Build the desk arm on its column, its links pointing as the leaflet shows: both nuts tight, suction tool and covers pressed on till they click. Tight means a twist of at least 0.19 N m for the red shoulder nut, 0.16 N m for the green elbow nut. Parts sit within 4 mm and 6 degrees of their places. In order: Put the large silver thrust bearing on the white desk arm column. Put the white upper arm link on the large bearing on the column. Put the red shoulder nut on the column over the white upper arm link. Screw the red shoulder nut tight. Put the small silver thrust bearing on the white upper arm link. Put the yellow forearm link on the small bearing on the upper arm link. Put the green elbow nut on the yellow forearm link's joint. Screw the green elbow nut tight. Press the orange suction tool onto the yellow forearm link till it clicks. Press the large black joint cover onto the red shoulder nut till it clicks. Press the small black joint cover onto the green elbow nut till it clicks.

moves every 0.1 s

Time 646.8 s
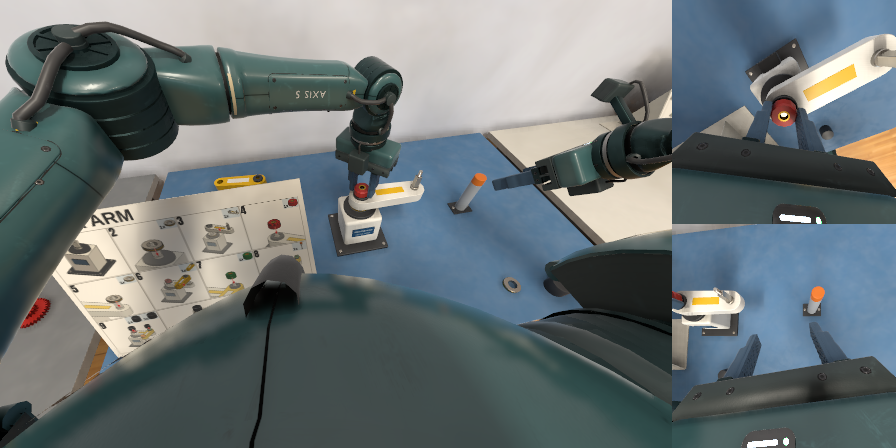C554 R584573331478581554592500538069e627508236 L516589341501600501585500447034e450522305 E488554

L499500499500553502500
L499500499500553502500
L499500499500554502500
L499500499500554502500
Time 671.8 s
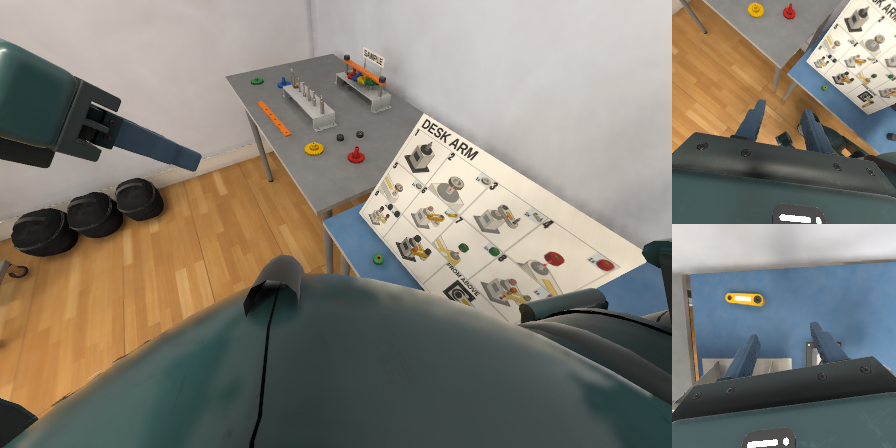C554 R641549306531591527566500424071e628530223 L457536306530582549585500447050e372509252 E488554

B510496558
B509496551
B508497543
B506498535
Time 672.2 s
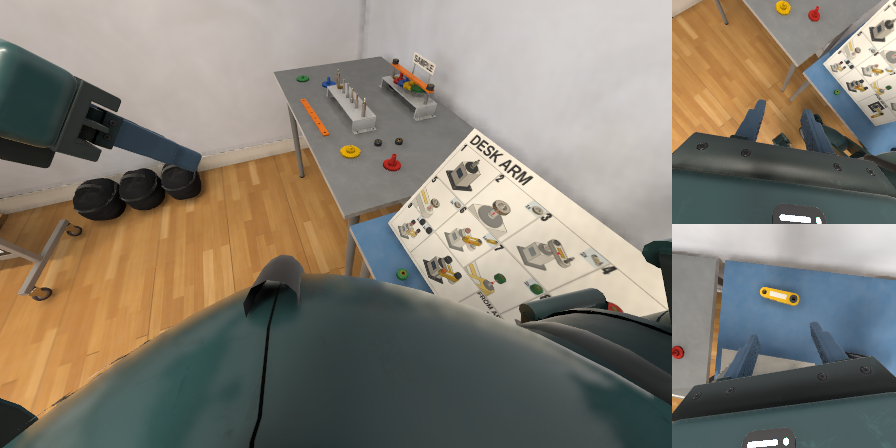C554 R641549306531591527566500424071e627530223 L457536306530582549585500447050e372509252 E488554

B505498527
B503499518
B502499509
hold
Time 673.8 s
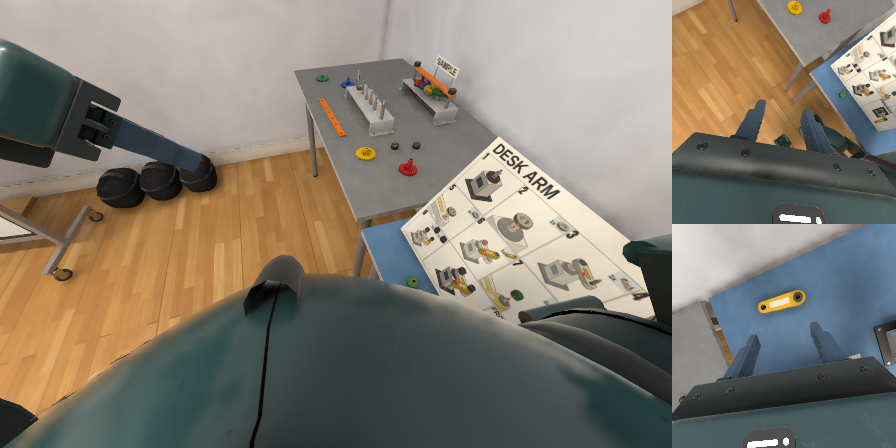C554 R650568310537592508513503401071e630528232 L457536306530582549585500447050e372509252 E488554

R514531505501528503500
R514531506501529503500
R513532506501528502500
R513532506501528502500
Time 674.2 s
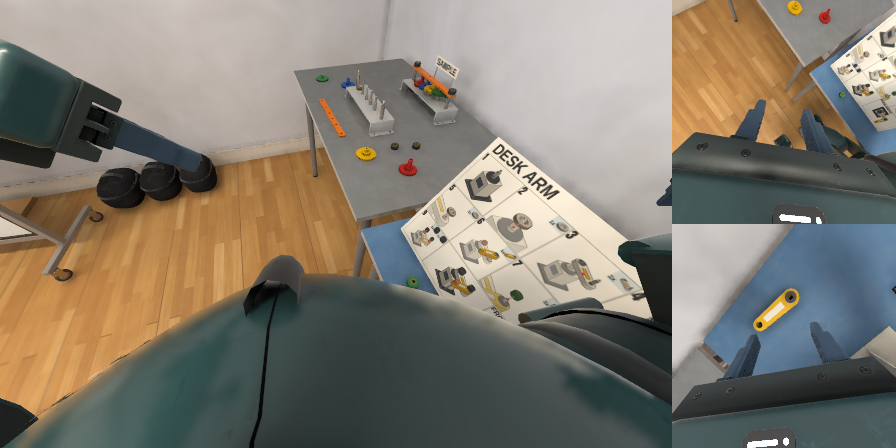C554 R657583312533594492465504406071e632529242 L457536306530582549585500447050e372509252 E488554

R513531506501528502500
R512531507501528502500
R512531507501528502500
R512531507501529503500
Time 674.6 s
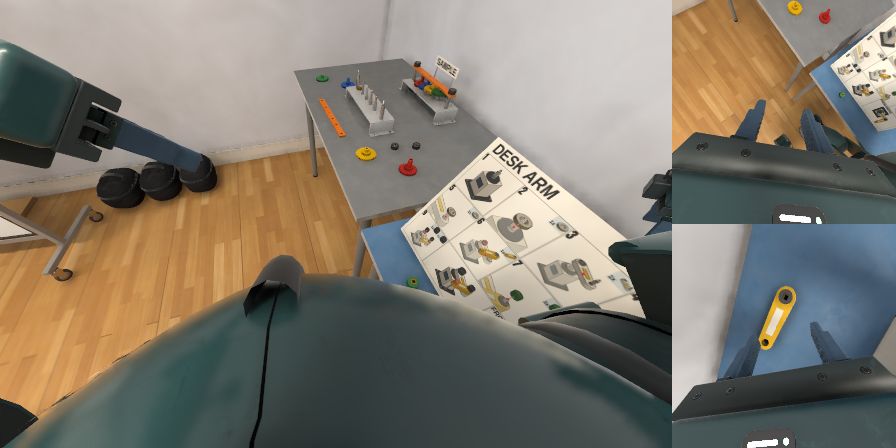C554 R663597315524595480429503430071e632531254 L457536306530582549585500447050e372509252 E488554

R512531507501528503500
R511531507501527502500
R510529507501526502500
R510525507501523502500
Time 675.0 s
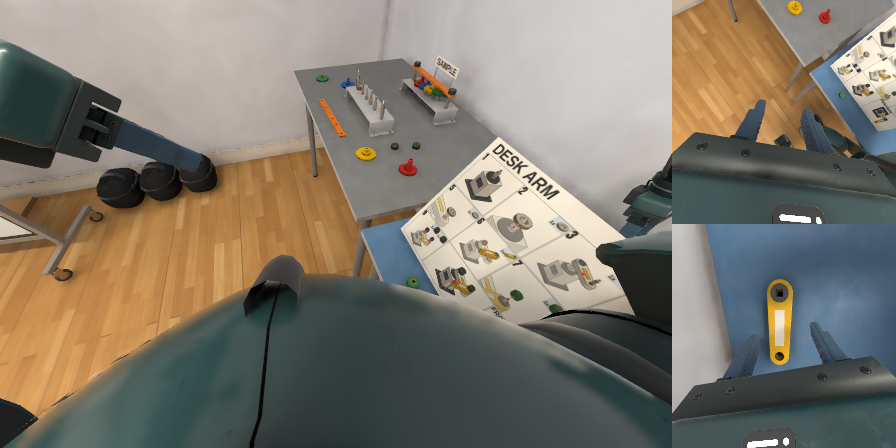C554 R668611318511596473406501465071e630535268 L457536306530582549585500447050e372509252 E488554

R508519505501517501500
R505512503501511501500
R502506501
R501501501500501500500
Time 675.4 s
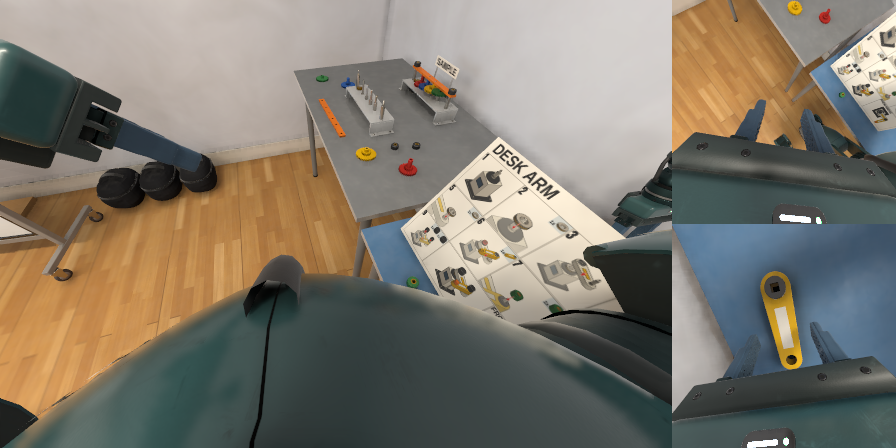C554 R671616319504596473401499483071e628538276 L457536306530582549585500447050e372509252 E488554

R500500500
hold
R500501499
R501509496
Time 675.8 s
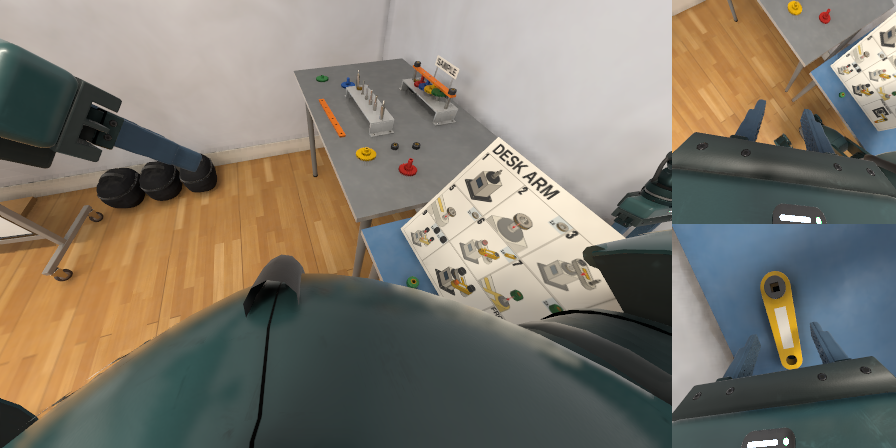C554 R671617319504596473401499483071e628538276 L457536306530582549585500447050e372509252 E488554

R502518493
R502522493500500499500
R501521495500500499486
R500518498
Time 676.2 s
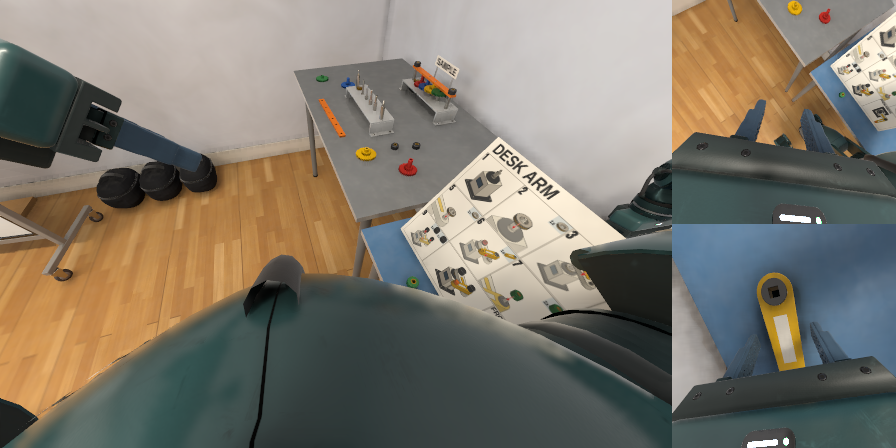C554 R671625316505596473401500483069e627540277 L457536306530582549585500447050e372509252 E488554

R500513500
R500507500
hold
hold
hold
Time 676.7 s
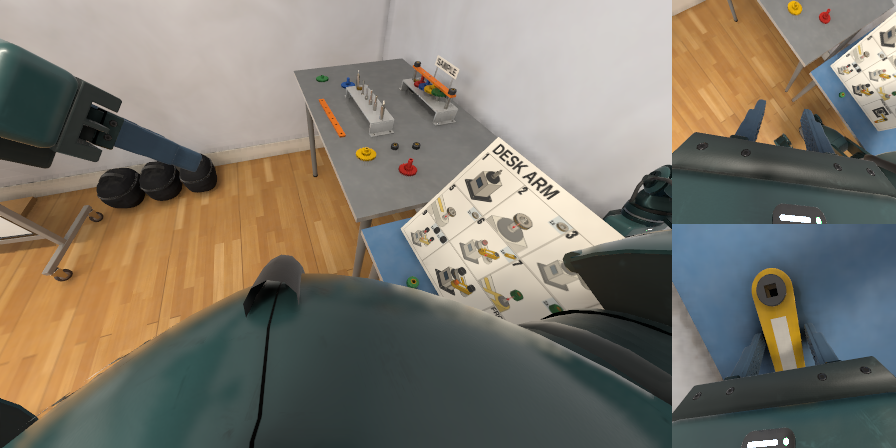C554 R671629316505596473401500483057e626542279 L457536306530582549585500447050e372509252 E488554

hold
R500500500501500500460
R500500500501500500460
R500500500500500500460
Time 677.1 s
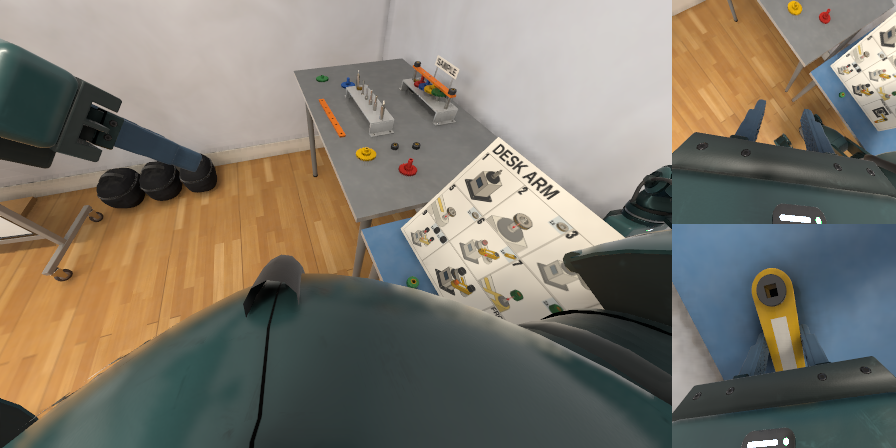C554 R671629316505596473401500483042e627542278 L457536306530582549585500447050e372509252 E488554

R501500500500500500460
R501500500500500500490
R500500500500500500490
R499500500499500500490
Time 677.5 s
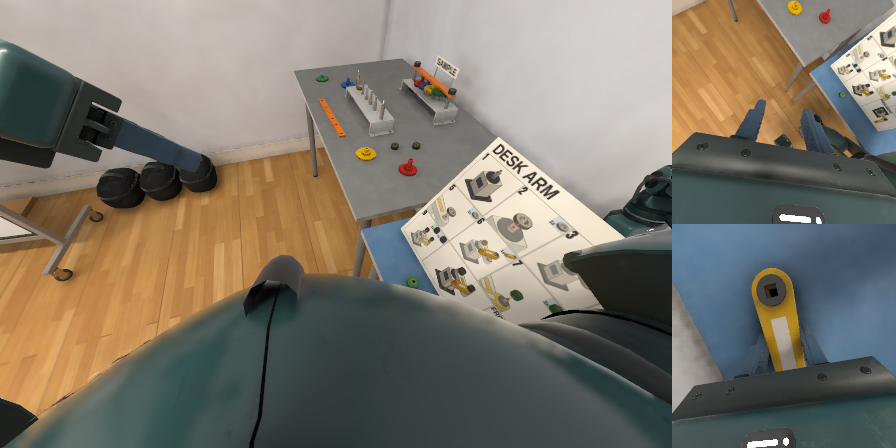C554 R672629316505596473401500483041e627542279 L457536306530582549585500447050e372509252 E488554

hold
R500500500500500500500
hold
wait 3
R500487500
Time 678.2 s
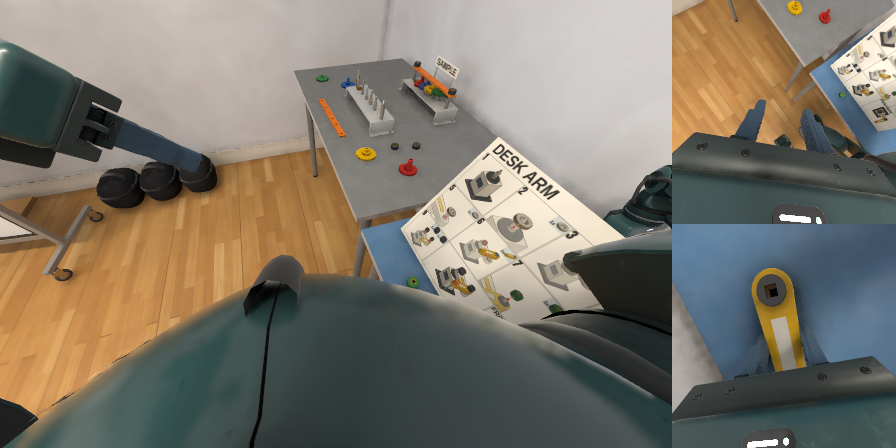C554 R671629316505596473401500483041e627542279 L457536306530582549585500447050e372509252 E488554

R498474499500498500500
R492464499500494500500
R484460500500489500500
R476459501500484500500
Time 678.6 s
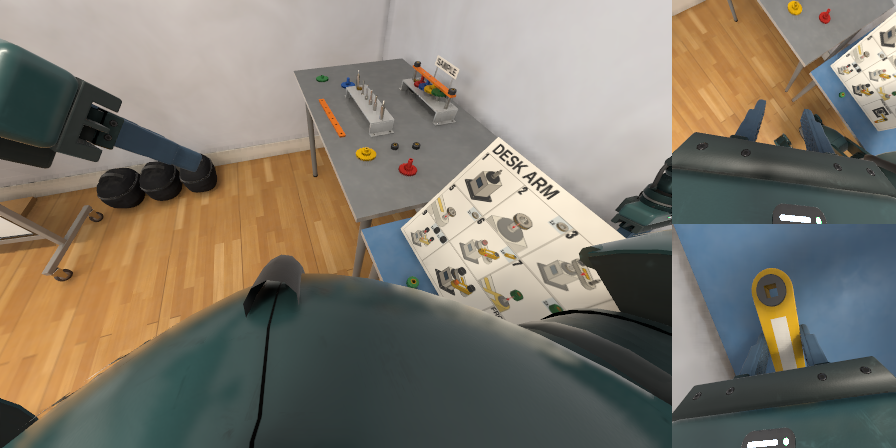C554 R668615316508596474403501474041e630535269 L457536306530582549585500447050e372509252 E488554

R470461501499480500500
R468462501499478500500e505495474
R467462501500477500500e504498477
R468463501500477500500e502499482
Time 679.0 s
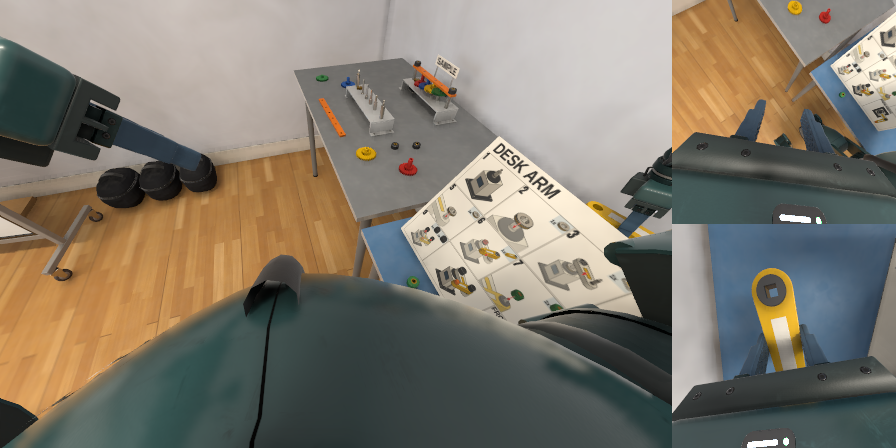C554 R654597317516596478417501444041e632531256 L457536306530582549585500447050e372509252 E488554

R468464501499478501500
R470467501499480501500
R474471501499483500500
R481479502500487500500
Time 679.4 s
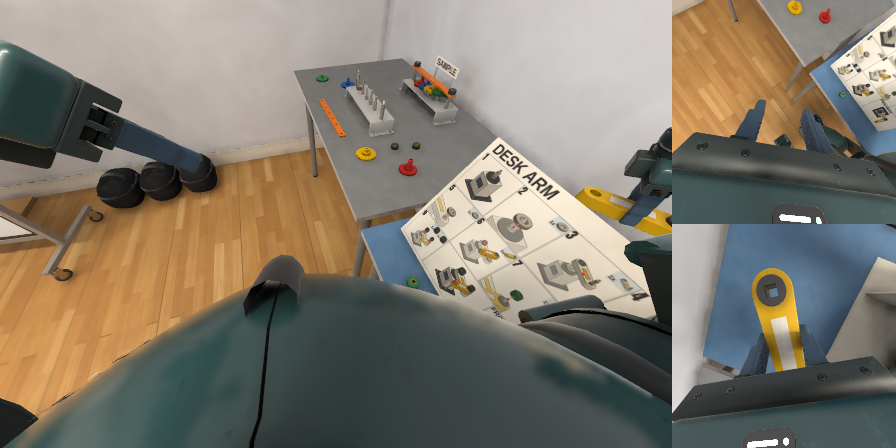C554 R641583318522596483438501422041e632531252 L457536306530582549585500447050e372509252 E488554

R488487501500492501500
R494494500
R498498500499499500500
hold
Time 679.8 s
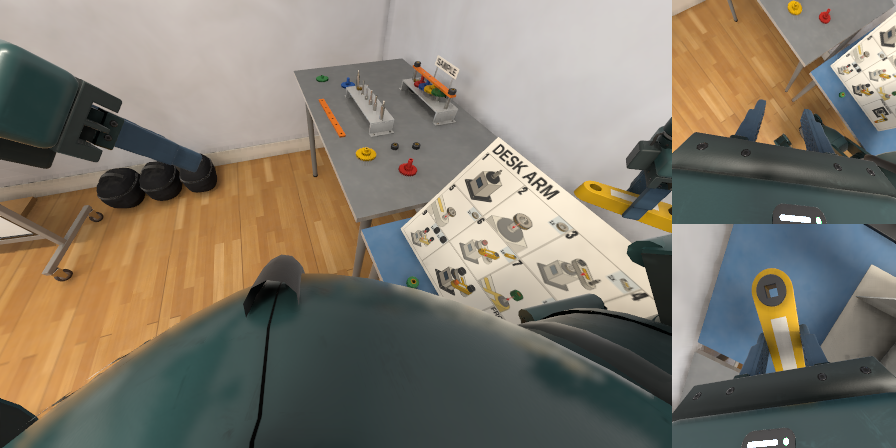C554 R638580318523596485443501418041e632531252 L457536306530582549585500447050e372509252 E488554

R500500500500500500500
B500500499
R500500500 B496501491
B491502476
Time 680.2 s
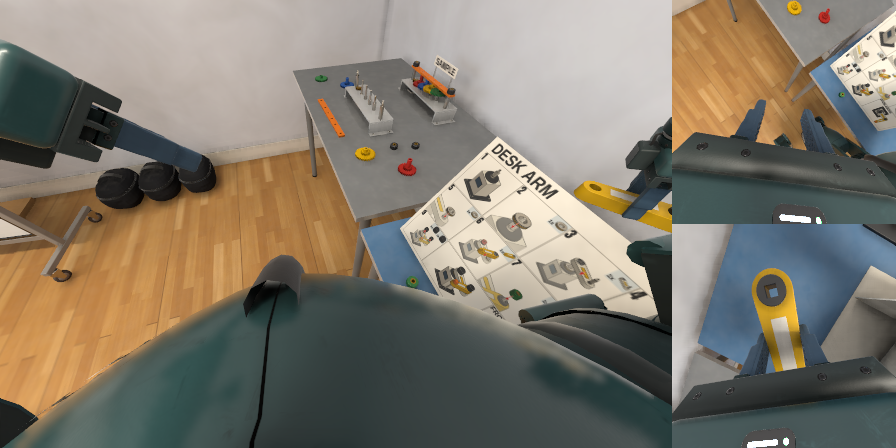C554 R638580318523596485444500417041e633531250 L457536306530582549585500447050e372509253 E488554

B484503460
B479504447
B476505438
B474506433
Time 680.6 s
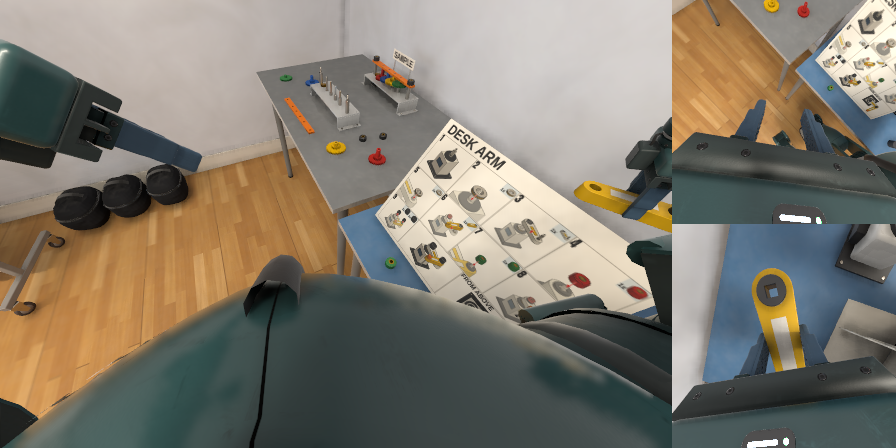C554 R638580318523596485443500418041e633531247 L457536306530582549585500447050e373509254 E488554

B474506433
B476505438
B480504448
B486503462
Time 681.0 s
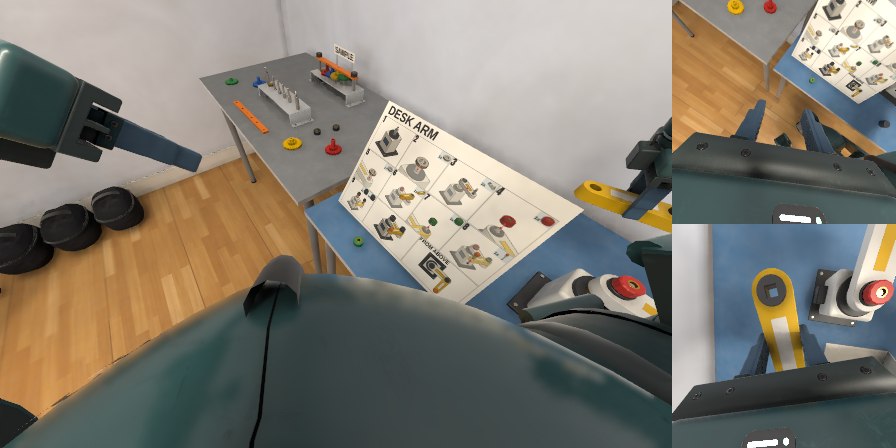C554 R638580318523596485443501418041e633531248 L457536306530582549585501447050e373509254 E488554

B492502478
B497501491
B499498493
B497495486
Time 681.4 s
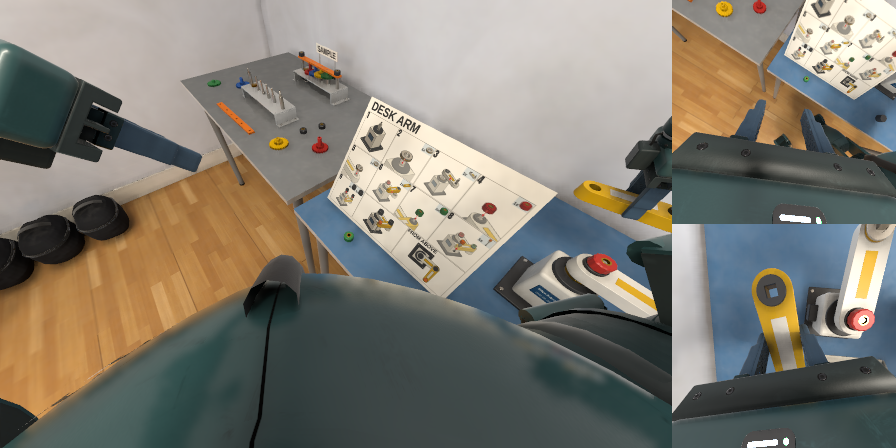C554 R638579318523596485444500417041e633531252 L457536306530582549585500447050e372509252 E488554

B494493476
B492491466
B491488458
B489486450
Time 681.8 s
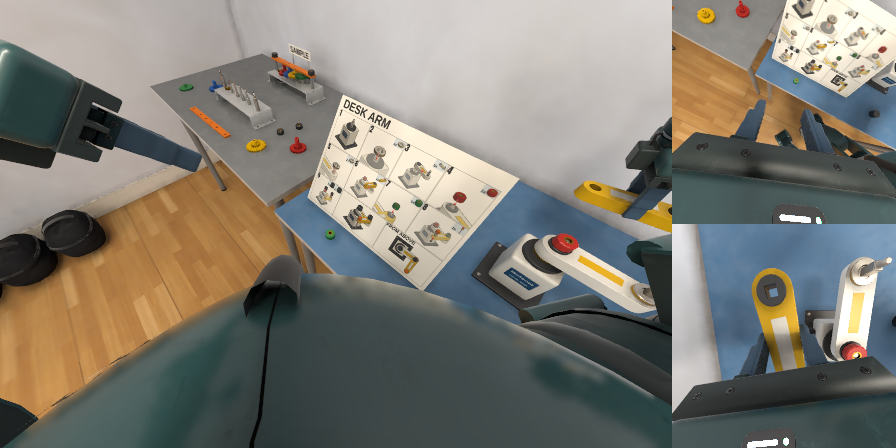C554 R638579318523596485443500418041e633531252 L457536306530582549585500447050e372509252 E488554

B487484443
B485483438
B484481432
B483480427
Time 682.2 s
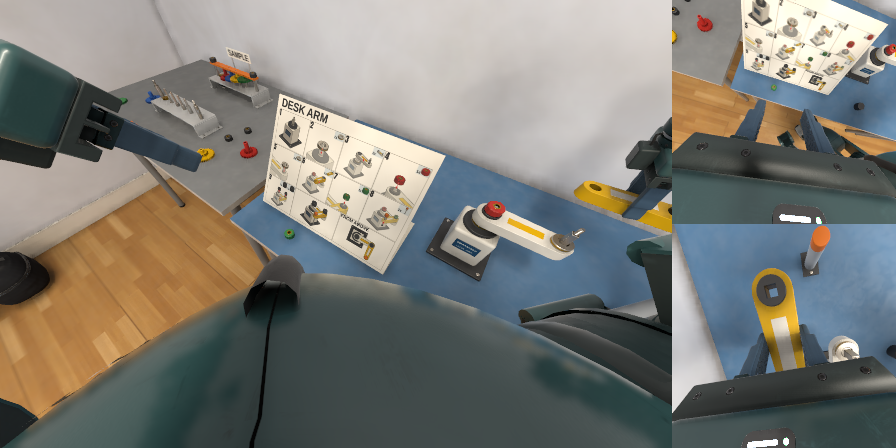C554 R638579318523596485443500417041e633531252 L457536306530582549585500447050e372509252 E488554

B483479423
B482479421
B481478419
B481478419
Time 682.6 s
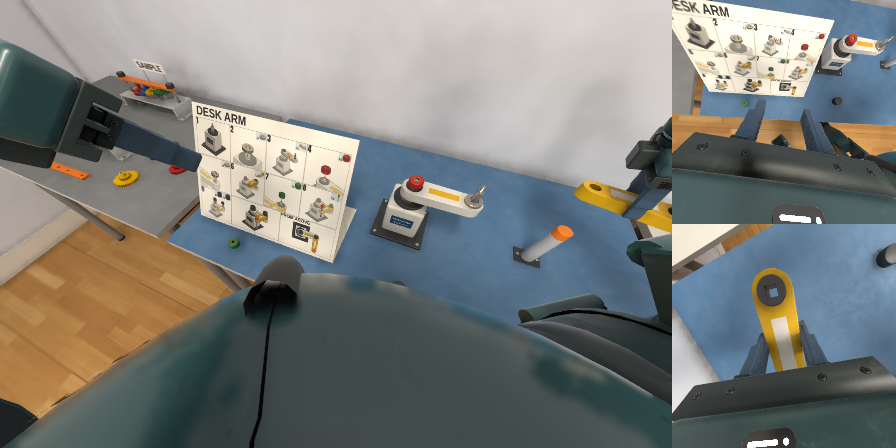C554 R638580318523596485444500417041e632531251 L457536306530582549585500447050e372509252 E488554

B481478419
B482479421
B482479423
B483480427
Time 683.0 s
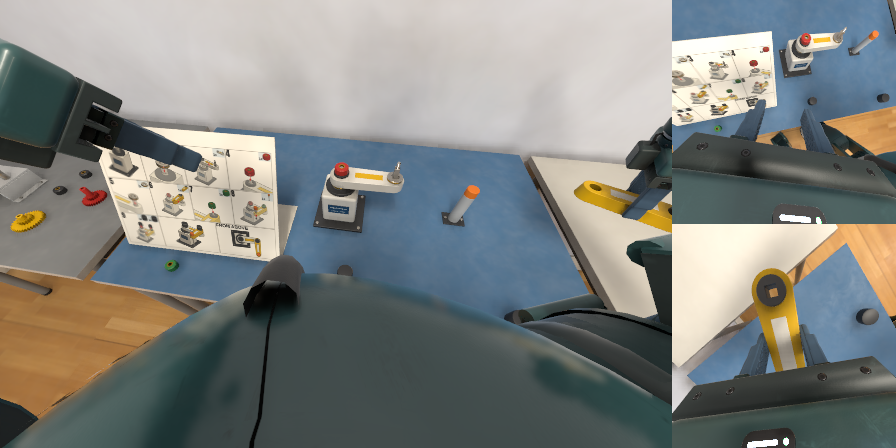C554 R638580318523596485444500417041e632531251 L457536306530582549585500447050e372509252 E488554

B484481432
B486483437
B487484443
B489486450
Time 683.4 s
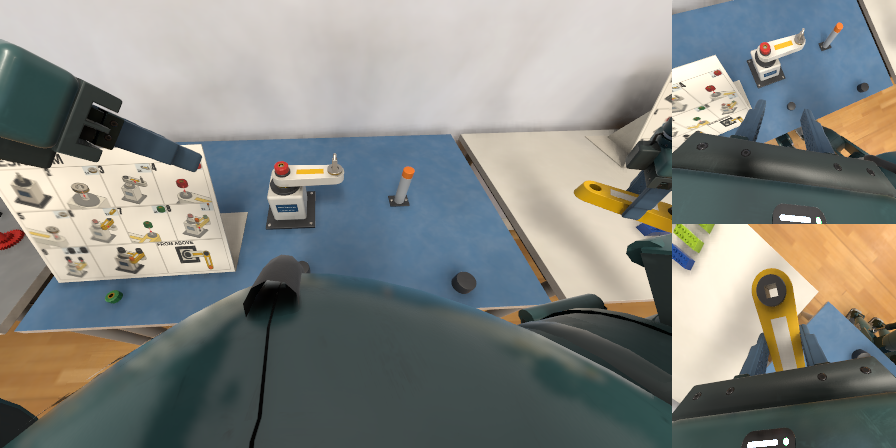C554 R638580318523596485444500417041e632531251 L457536306530582549585500447050e372509252 E488554

B491488458
B493491466
B494493474
B496495483
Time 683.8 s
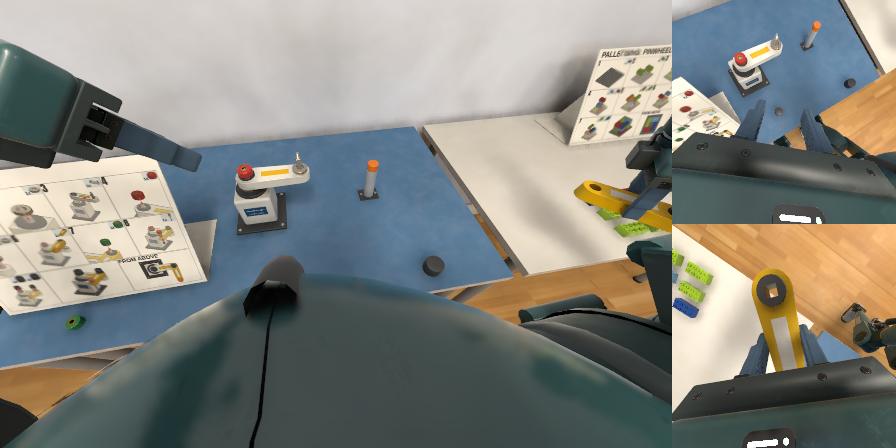C554 R638580318523596485444500417041e632531252 L457536306530582549585501447050e372509252 E488554

B498498492
hold
hold
hold
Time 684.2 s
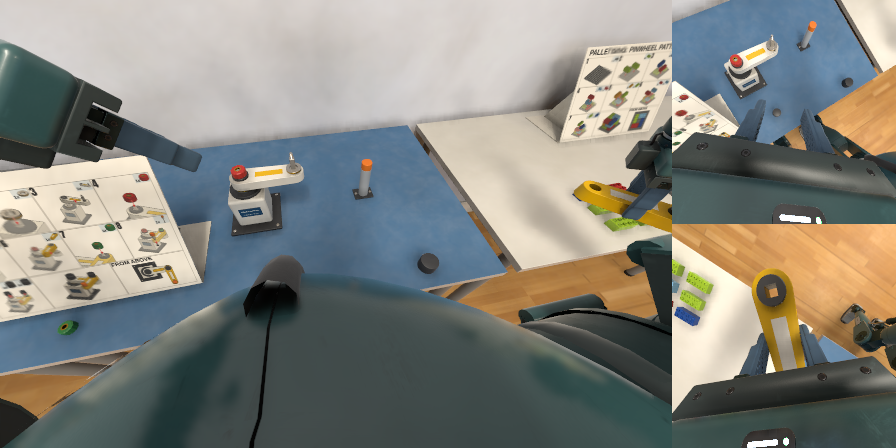C554 R638580318523596485444500417041e633531252 L457536306530582549585500447050e372509252 E488554

hold
hold
hold
E505499
E526494
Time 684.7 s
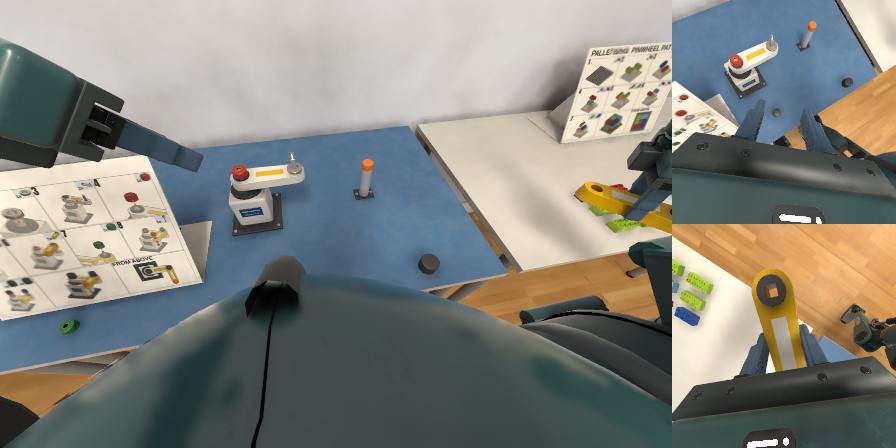C554 R638580317523596485443500418041e633531251 L457536306530582549585500447050e372509253 E489554

E553487
E574482
E574481
E553487
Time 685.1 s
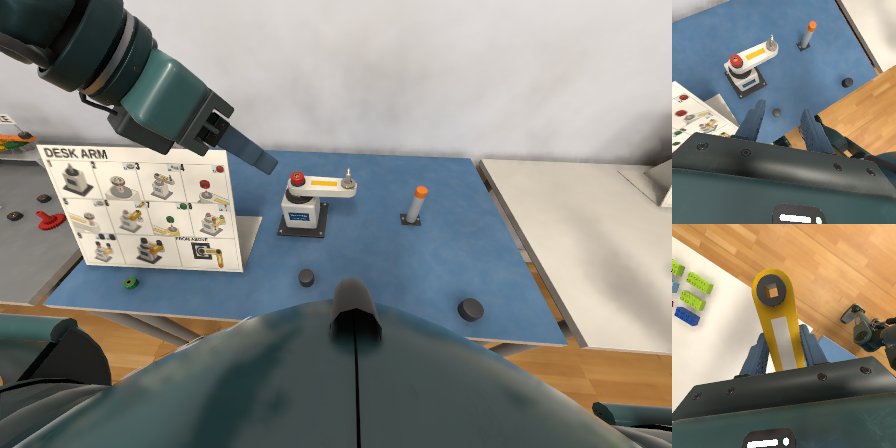C550 R655581278518596479424500435041e632532215 L477537313542582539568500427050e381510284 E504551

hold
hold
hold
hold
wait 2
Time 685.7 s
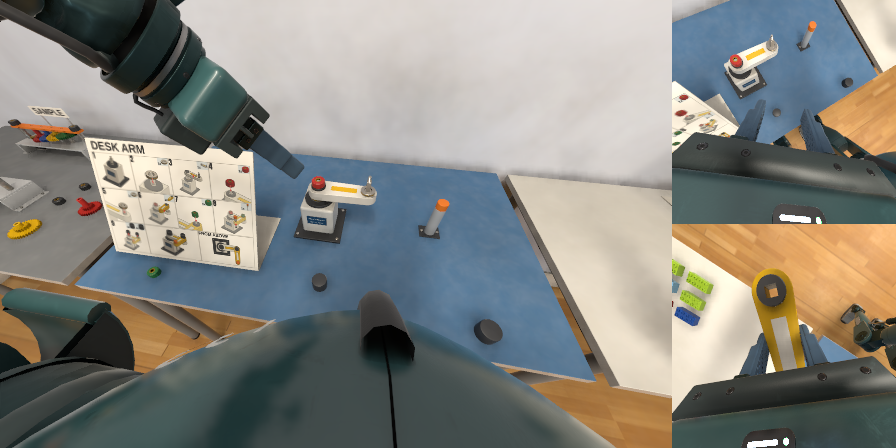C549 R658581262516596478418500443041e630532202 L485538315545582535561500420050e387511295 E509549

R488499507500494500500
R475498515500488500500
R465497523500483500500
R459497527500479500500
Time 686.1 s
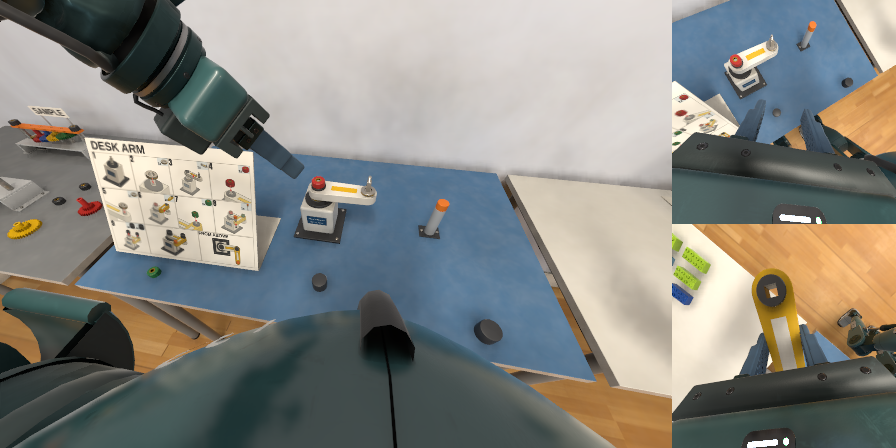C549 R649580268519596481428501431041e631532204 L485538315545582535561500420050e387511295 E509549

R455497528500477500500
R454497529500477501500
R454497529500477501500
R454497529500477500500
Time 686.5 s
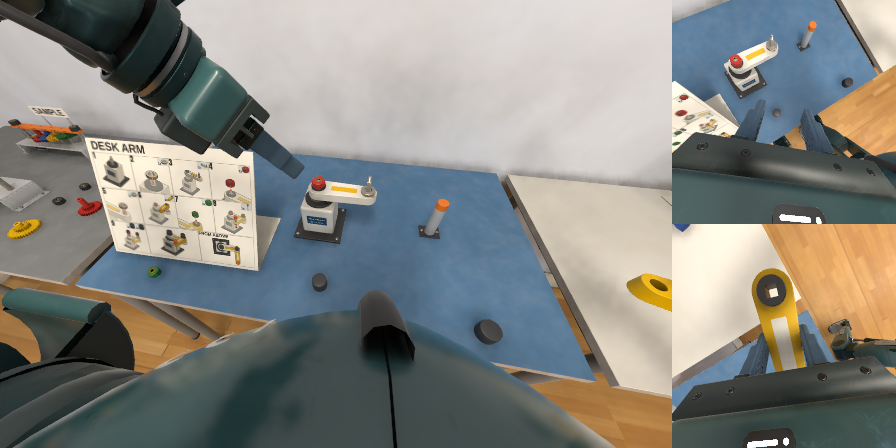C549 R629579281525596488456500410041e633533214 L485538315545582535561501420050e387511295 E509549

R453497529500478500500
R453497530500478501500
R454497530500477501500e499501544 Le500500500
R454497529500477500500
